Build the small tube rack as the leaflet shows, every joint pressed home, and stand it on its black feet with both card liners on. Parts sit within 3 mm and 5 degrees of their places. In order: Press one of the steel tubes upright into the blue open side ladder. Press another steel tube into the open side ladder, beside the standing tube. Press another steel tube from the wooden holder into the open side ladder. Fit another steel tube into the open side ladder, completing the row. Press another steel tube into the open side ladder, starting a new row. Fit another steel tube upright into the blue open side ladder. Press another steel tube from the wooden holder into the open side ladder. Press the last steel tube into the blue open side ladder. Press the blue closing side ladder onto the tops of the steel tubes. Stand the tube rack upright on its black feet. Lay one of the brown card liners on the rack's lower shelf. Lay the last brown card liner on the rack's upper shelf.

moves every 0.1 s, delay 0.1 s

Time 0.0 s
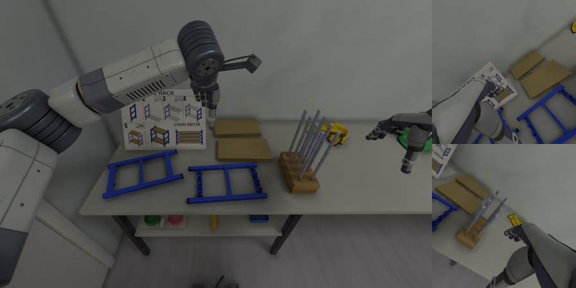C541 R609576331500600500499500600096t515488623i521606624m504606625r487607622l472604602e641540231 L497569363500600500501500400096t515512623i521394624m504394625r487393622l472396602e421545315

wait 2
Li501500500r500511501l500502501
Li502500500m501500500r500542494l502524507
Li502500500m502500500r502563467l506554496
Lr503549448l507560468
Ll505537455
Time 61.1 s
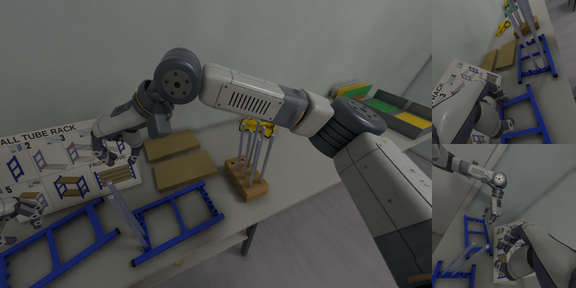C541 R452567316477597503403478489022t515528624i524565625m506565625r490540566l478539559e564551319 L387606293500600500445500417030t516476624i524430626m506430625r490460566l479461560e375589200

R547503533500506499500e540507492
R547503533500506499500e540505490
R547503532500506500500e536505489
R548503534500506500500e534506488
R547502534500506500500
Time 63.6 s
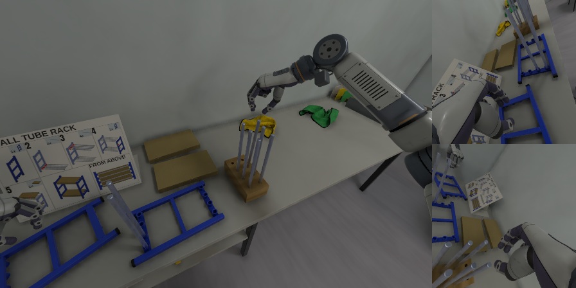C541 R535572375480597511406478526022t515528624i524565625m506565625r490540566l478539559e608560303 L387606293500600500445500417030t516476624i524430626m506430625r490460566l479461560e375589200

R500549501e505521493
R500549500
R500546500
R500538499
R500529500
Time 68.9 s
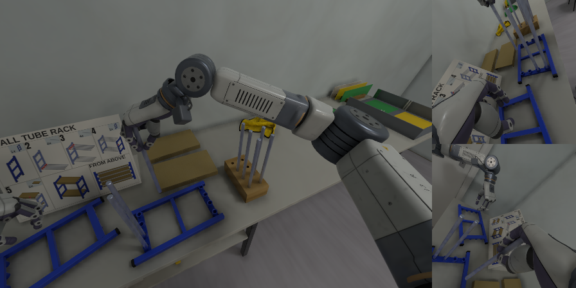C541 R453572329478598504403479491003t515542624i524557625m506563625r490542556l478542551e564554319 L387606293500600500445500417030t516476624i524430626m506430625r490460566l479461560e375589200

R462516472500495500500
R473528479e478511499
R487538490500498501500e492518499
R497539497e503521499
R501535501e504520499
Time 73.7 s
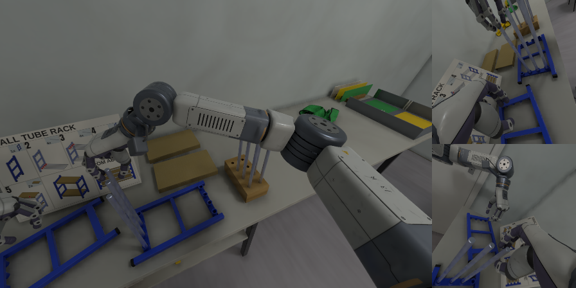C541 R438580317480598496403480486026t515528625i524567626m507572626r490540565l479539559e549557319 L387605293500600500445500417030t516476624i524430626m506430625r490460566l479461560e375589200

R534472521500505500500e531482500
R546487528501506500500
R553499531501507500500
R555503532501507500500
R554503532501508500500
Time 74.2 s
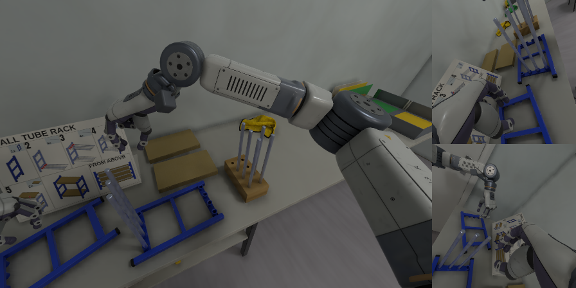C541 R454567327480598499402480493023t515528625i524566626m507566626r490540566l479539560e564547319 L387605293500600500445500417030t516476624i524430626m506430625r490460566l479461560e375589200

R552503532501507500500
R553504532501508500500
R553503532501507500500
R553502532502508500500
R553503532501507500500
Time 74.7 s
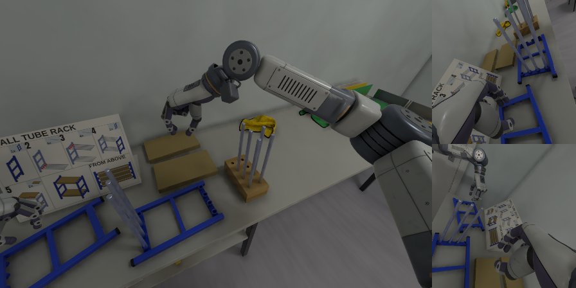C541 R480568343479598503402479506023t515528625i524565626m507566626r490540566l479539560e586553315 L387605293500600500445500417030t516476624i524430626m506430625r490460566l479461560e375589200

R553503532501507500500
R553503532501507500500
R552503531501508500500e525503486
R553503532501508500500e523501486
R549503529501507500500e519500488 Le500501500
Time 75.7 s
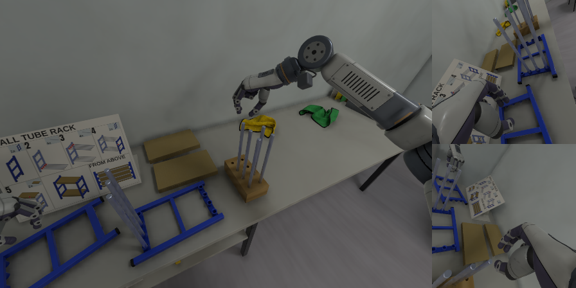C541 R524570370480597511406478525023t515528625i524565626m507566626r490540566l479539560e606557304 L387605293500600500445500416030t516476624i524430626m506430625r490460566l479461560e375589200

hold
R499515500
R499531500
R500545500
R501549500e506520493
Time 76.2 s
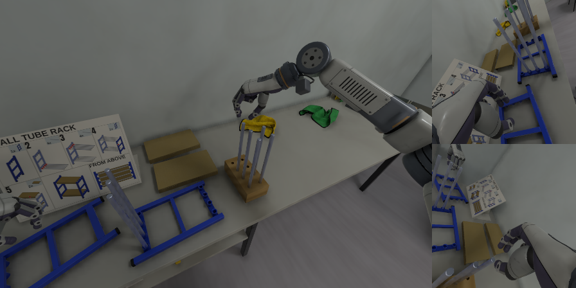C541 R523575370480597511406478525023t515528625i524565626m507566626r490540566l479539560e607559303 L387606293500600500445500417030t516476624i524430626m506430625r490460566l479461560e375589200

R500549499
R500546499
R500538500
R500528500
R500516500
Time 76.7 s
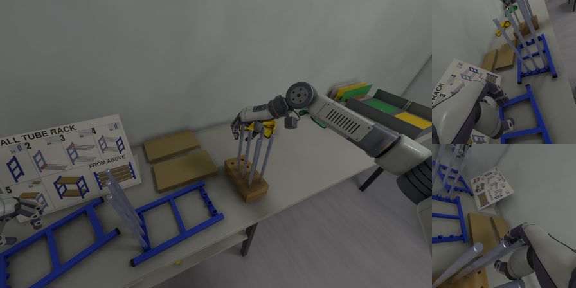C541 R523597370480597511406478525023t515528625i524565626m507566626r490540566l479539560e609570300 L387606293500600500445500417030t516476624i524430626m506430625r490460566l479461560e375589200

hold
hold
hold
hold
Rt500506500i500494500m500494500
hold
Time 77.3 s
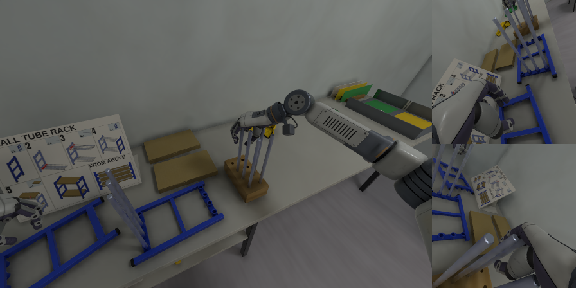C541 R523601370480597511406478525023t515528625i524565626m507566626r490540566l479539560e609571300 L387606293500600500445500417030t516476624i524430626m506430625r490460566l479461560e375589200

Rt500506500i500493500m500494500
Rt500506500i500493500m500494500
Rt500506500i500493500m500499500
Rt500506499i499493499
Rt500504498i499498499m499496498
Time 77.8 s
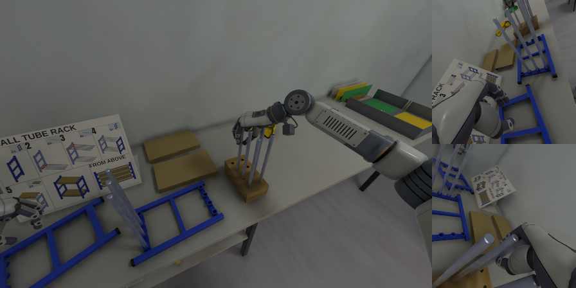C541 R523601370480597511406477525006t515536625i524555626m507559626r490540566l479539560e609571300 L387606293500600500445500417030t516476624i524430626m506430625r490460566l479461560e375589200

Rt501508497i499497498m499493497r500501498l500500498
Rt501512496i498496498m499491497r500500497l501500497
Ri499495498r500500497
Rr500500497l501501497
Ri499495498r500500497
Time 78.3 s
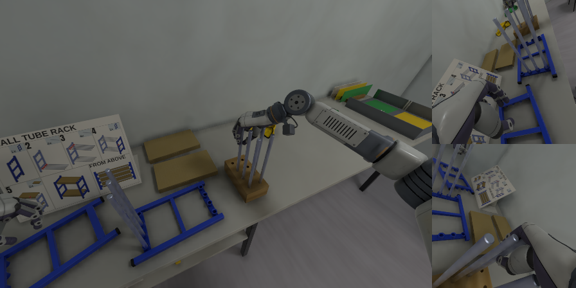C541 R523601370480597511406478525003t515538624i524554625m506557626r490540563l479539557e609571300 L387606293500600500445500417030t516476624i524430626m506430625r490460566l479461560e375589200

Rr500500497l500500498
Rr500500497l500500498
R500494501
R500477501r500501497l500501498
R500457501t500510497i499497499m500494497l500501498
R500443500t500508497i499498499e498472507
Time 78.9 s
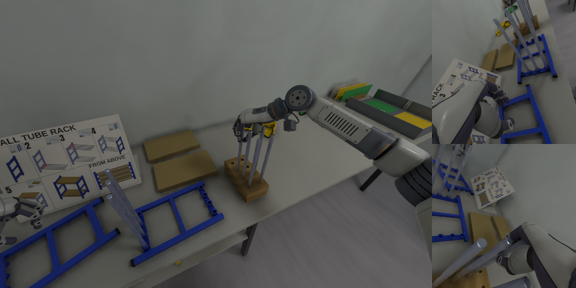C541 R523598370480597511406478525002t515538625i524553625m506557626r490540558l479540553e608570300 L387606293500600500445500417030t516476624i524430626m506430625r490460566l479461560e375589200

R494442497r500502499l500501499e495469509
R484449492500498499500
R469464486500496499500
R455482480500494500500
R447496475500493500500
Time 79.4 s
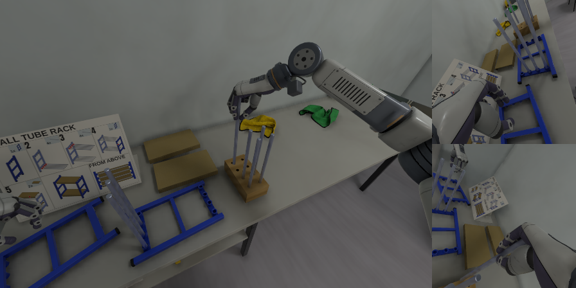C541 R516572366481598510405479522003t515537624i524554625m506557626r490543556l478542551e605558305 L387605293500600500445500416030t516476624i524430626m506430625r490460566l479461560e375589200

R444500474500492500500
R444500473500492501500e471496516
R444500474500493501500e469496515
R445500474500493500500e466495515
R444500473500492500500e464495514
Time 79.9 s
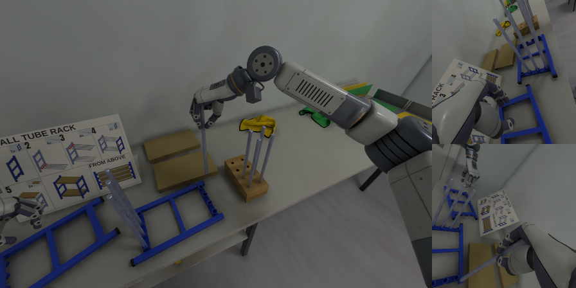C541 R488572353479597508403478510003t515537624i524554625m506557626r490543556l478542551e592557312 L387606293500600500445500417030t516476624i524430626m506430625r490460566l479461560e375590200

R444501474500493500500e462494513
R443499474500493501500
R444500474500493501500
R445500474500492501500
R444500473500492500500
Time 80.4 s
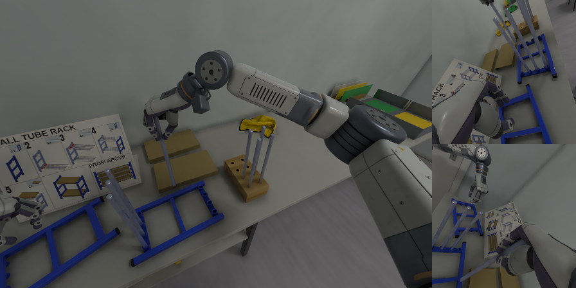C541 R461572340478597505402478498003t515537624i524554625m506557626r490543556l478542551e572554318 L387606293500600500445500417030t516476624i524430626m506430625r490460566l479461560e375589200

R444500474500493500500e449492503
R446504475500493500500e452493500
R450512476500494501500t499508497r499500500e458490498
R463525482500495501500t499509497e474487497
R480537491e490488498
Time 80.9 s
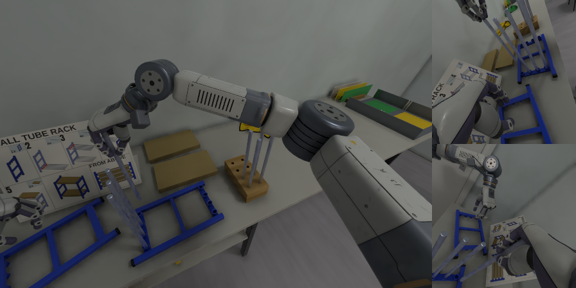C541 R435575327478598502403478486003t515537624i524554625m506557626r490543556l478542551e549551319 L387606293500600500445500417030t516476624i524430626m506430625r490460566l479461560e375589200

R495542498t499510497m500493497e501500500
R501538500t500511496
R502526501500500500500t499508498i500498500m500494497
R500514500
hold
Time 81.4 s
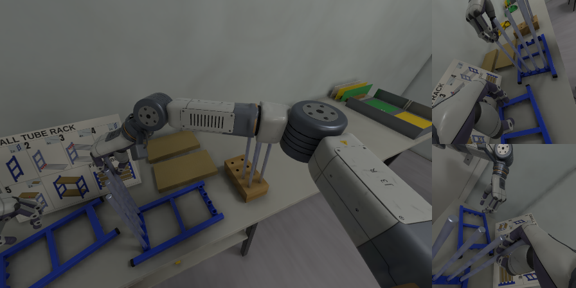C541 R432591326478597502404478485003t514537624i524554625m506558626r490543556l478542551e546551319 L387605293500600500445500417030t516476624i524430626m506430625r490460566l479461560e375589200

hold
R501499500
hold
R500502500
R498505500
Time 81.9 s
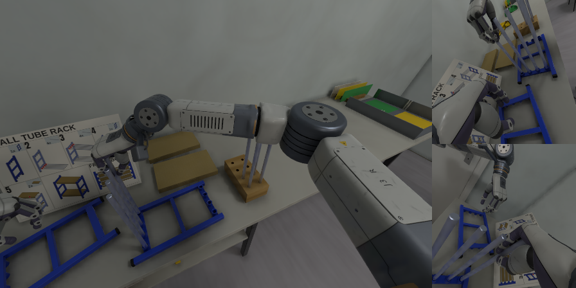C541 R432591326478597502404478485003t514537625i524553626m506558626r490543556l478542551e546552319 L387605293500600500445500417030t516476624i524430626m506430625r490460566l479461560e375589200

R498507500
R499507500
R500507500
R501508500
R501509500
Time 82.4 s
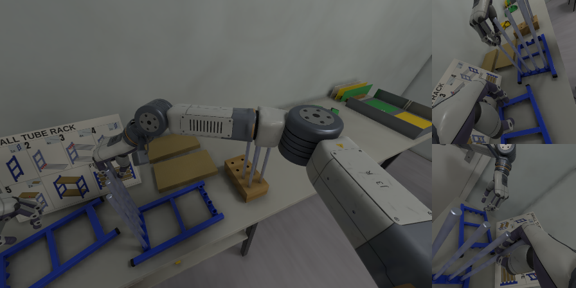C541 R432594326478597502404478485003t514537625i524553626m506558626r490543556l478542551e546554319 L387605293500600500445500417030t516476624i524430626m506430625r490460566l479461560e375589200

R501512500
R500517500
R500521500
R501526500t500509497i499498499m500493497
R501530501t502510496i499496498
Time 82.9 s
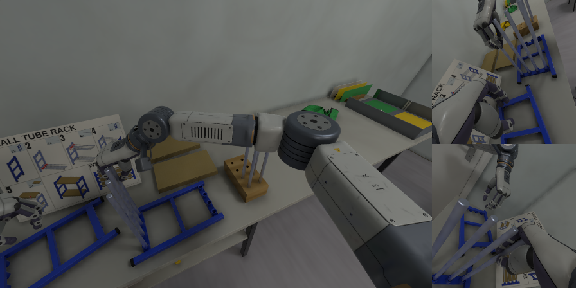C541 R431598327476597502404476485002t514538624i524553625m506558626r490543556l478542551e546557320 L387605293500600500445500417030t516476624i524430626m506430625r490460566l479461560e374589201

R500531501t502511496i499495498
Re499510499
hold
hold
hold
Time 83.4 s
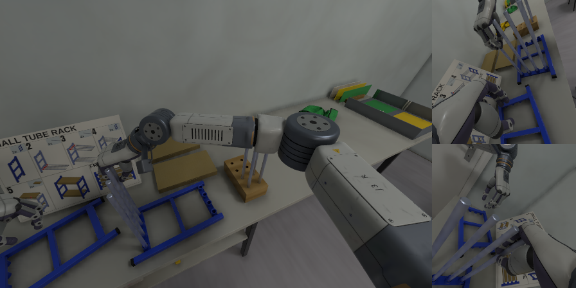C541 R431599327475597503404476485002t515538624i524552625m507558626r490543556l478542551e546558320 L387606293500600500445500417030t516476624i524430626m506430625r490460566l479461560e374589201

R500531501499499497500t501506498i499498499m500496498
Rt501500500i500501500m500499500
Rt500498500i500502500m500502500
Rt500496500i500504500m500504500
R501530501t500492500i501512500m500508500r500499502l500499501
Rt500491500i501513500m500508499r500499504l500499504
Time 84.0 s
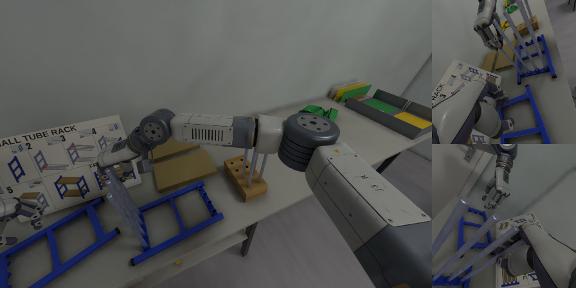C541 R431599327474597503404475485006t515536624i524554625m507560626r490543556l478542551e546558320 L387606293500600500445500417030t516476624i524430626m506430625r490460566l479461560e374589201

Rt500495500i500508500m499506499l500499503
Rr500499506l501498503
R500522501i499499500l501498503
R500507501r500499505l501499503
R500487501m500499500r500500502
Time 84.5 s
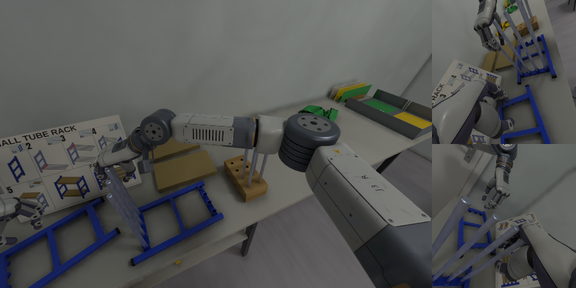C541 R431599327474597502404475485025t515528624i524566625m506569625r490541563l478539556e546558320 L387606293500600500445500417030t516476624i524430626m506430625r490460566l479461560e374589201

R500466501r500500502l501500502e498476500
R499446500m501498500e499466499
R501440499m501497500e497464498
R505443500500501500500e503460496
R513449505e509465497
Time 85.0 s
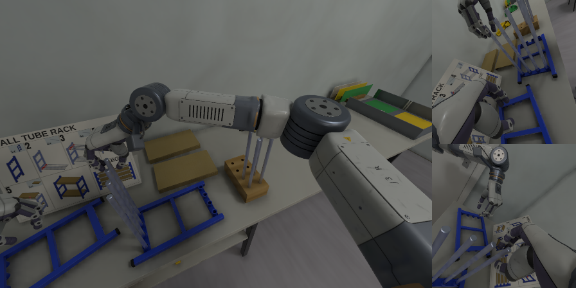C541 R432582326477597502404478484023t515528624i524565625m507567625r490540566l479538559e546547319 L387606293500600500445500416030t516476624i524430626m506430625r490460566l479461560e375589200

R527465511500503500500e524480499
R542483515500505500500
R553497519500506500500
R556502520499506500500
R555503520499506500500e550503495
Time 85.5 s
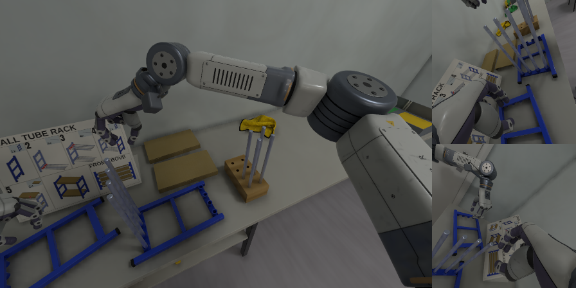C541 R447567331477597504403478490022t515528624i524565625m507565625r490540566l479538559e560538318 L387606293500600500445500417030t516476624i524430626m506430625r490460566l479461560e375589200

R554503519500506499500
R555502519500506499500
R555502519500506500500
R556503520500506500500e544508486
R555503519500506500500e541506484
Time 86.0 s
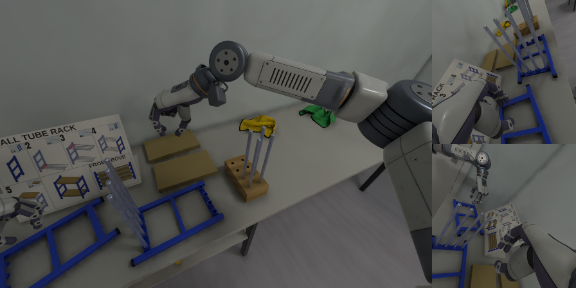C541 R474567341478597506403478501022t515528624i524565625m507565625r490540566l479538559e584541314 L387606293500600500445500416030t516476624i524430626m506430625r490460566l479461560e375589200

R553502518500506499500e537504483
R553502519500506499500e535506482
R555502520499506499500
R555503520499506500500
R555503519500506500500
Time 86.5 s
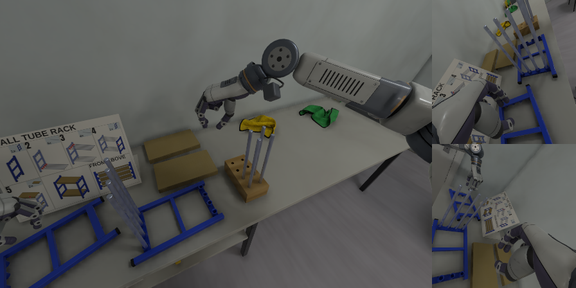C541 R500568351479597508403478511022t515528624i524565625m507565625r490540566l479538559e603544306 L387606293500600500445500417030t516476624i524430626m506430625r490460566l479461560e375589200

R555502519500506500500e527507480
R554502519500506499500e524502480
R555502520500506499500
R550502518500506500500
R542502515500505500500
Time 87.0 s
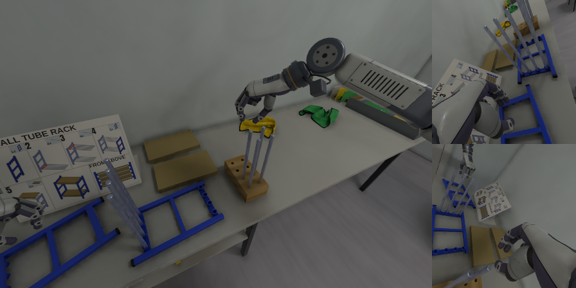C541 R525570359480597510404478520022t515528624i524565625m507565625r490540566l479538559e615548297 L387606293500600500445500417030t516476624i524430626m506430625r490460566l479461560e375589200

R528501510
R513501505500501499500
R503500501
hold
hold
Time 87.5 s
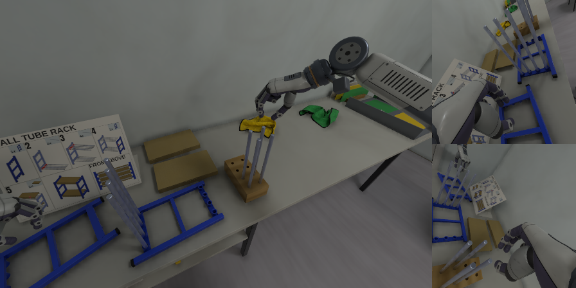C541 R540570365480597511406478525022t515528624i524565625m507565625r490540566l479538559e619549293 L387606293500600500445500416030t516476624i524430626m506430625r490460566l479461560e375589200

R500515500
R500531500
R500545500e505516496
R500548500e505516494
R500548500e503518496
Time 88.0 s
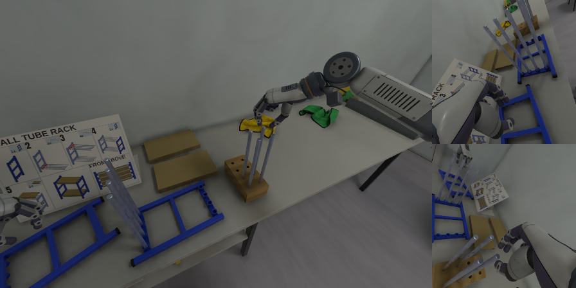C541 R540580365481597511406478525022t515528624i524565625m507565625r490540566l479538559e620553292 L387606293500600500445500417030t516476624i524430626m506430625r490460566l479461560e375589200

R500546500e501518498
R500538500
R500528500
R500515500
R500506500
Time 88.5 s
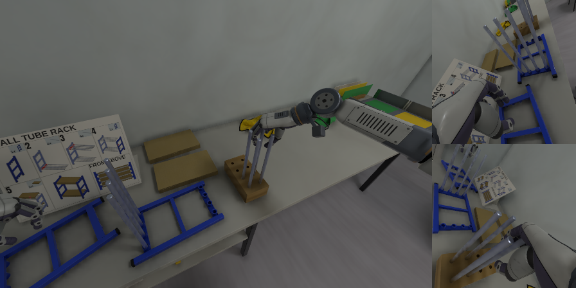C541 R540600365480597511406478525022t515528624i524565625m507565625r490540566l479538559e620561291 L387606293500600500445500416030t516476624i524430626m506430625r490460566l479461560e375589200

hold
hold
hold
R500503500t500504500i500497500m500496500
hold
Rt500504500i500497500m500496500
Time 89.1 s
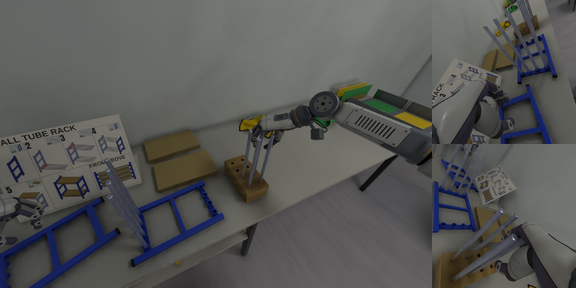C541 R540601365480597511406478525021t515529624i524564625m507564625r490540566l479538559e620562291 L387606293500600500445500417030t516476624i524430626m506430625r490460566l479461560e375589200

Rt500504500i500496500m500496500
Rm500496500
Rt500504500i500496500m500496500
Rt500504500i500496500m500496500
Rt500504500i500496500m500501500
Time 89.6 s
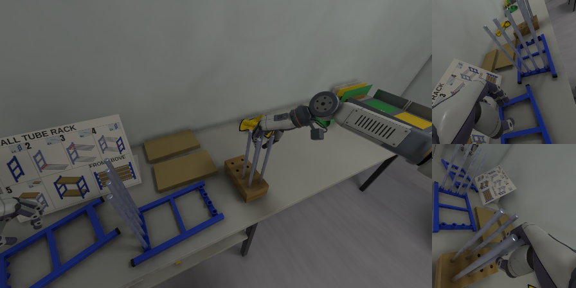C541 R540601365480597511406478525009t515535624i524559625m507558625r490540566l479538559e620562291 L387606293500600500445500417030t516476624i524430626m506430625r490460566l479461560e375589200

Rt500501500i499500500m499500500
Rt501503499i499499499m499497499r500500499l500501500
Rt501507497i499497498m499494498r500500497l500501498
Rt501510496i499494498m500494497l501500497
Rm500495498r500500497l501500497
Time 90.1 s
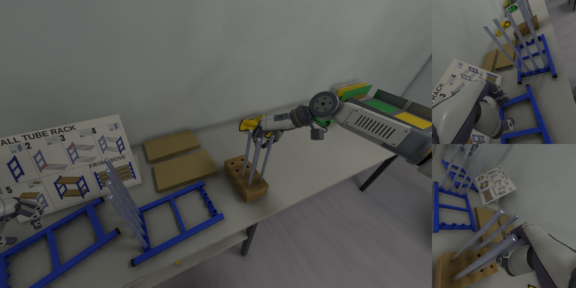C541 R540601365480597511406478525005t515537624i524558625m506557625r490540565l479539559e620562291 L387606293500600500445500417030t516476624i524430626m506430625r490460566l479461560e375589200

Rr500500497l501501497
Rr500500497l500500498
Rm500496498r500500497l500500498
R500494500r500500497l500500498
R500479500
R500460500t500507498i499496499m500497499r500501497l500501498
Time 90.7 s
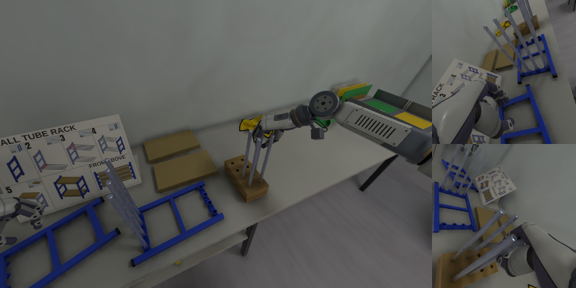C541 R540600365480597511406478525004t515538623i524557625m506556625r490540560l479540554e620561291 L387606293500600500445500417030t516476624i524430626m506430625r490460566l479461560e375589200

R500446500t500505499i499497499m500498499e499477503
R496443502l500501499e494474507
R491447506500498500500r500502499l500501499e489476511
R481461510500496500500
R470480514500494500500
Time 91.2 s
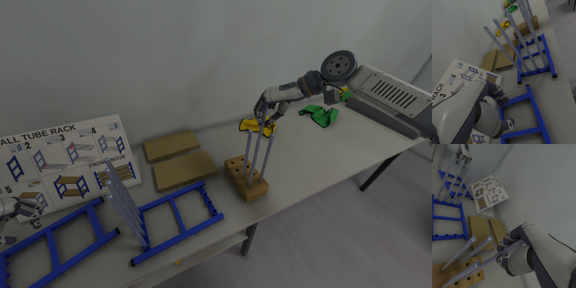C541 R538577366480597511406478524004t515537624i523557625m506556625r490541557l478541551e618551294 L387605293500600500445500416030t516476624i524430626m506430625r490460566l479461560e375589200

R461494510500492500500
R458500498500491500500
R461500481500491500500
R465500466500490500500e495499504
R469500456500490500500e501497499
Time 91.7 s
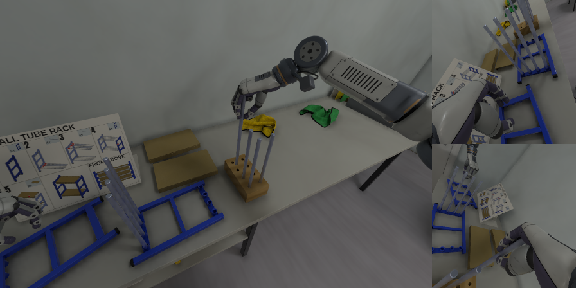C541 R519571364479598508403479510004t515537624i523557625m506556625r490543556l478541551e607549303 L387605293500600500445500417030t516476624i524430626m506430625r490460566l479461560e375589200

R471500450500489500500e504497497
R473500447500489501500e504499497
R473499447500489501500
R475506451499490500500t499507497i499495498m500496498
R477515456499491500500t499505498i499496499m500497499
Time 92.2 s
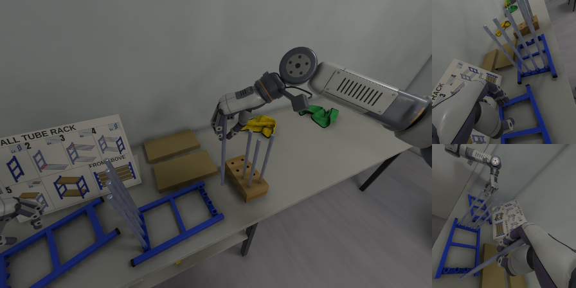C541 R505572340478597504403478492004t515537624i523557625m506556625r490543556l478541551e608549303 L387606293500600500445500417030t516476624i524430626m506430625r490460566l479461560e375589200

R483527468499493500500
R492538483e502517500
R498541495t500506498m500497498e503515498
R501537500
R500524500
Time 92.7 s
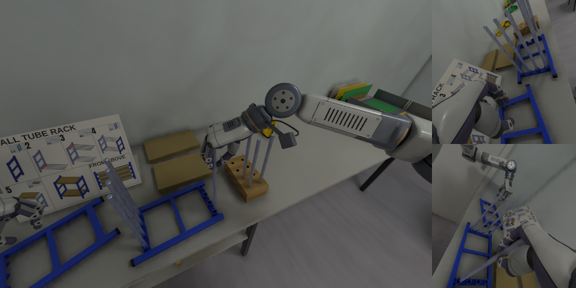C541 R500587329478598502403478485004t514537624i523557625m506556625r490543556l478541551e608554303 L387606293500600500445500416030t516476624i524430626m506430625r490460566l479461560e375589200

R500512500
hold
hold
R499502501500499500500
R498505501
R498507500
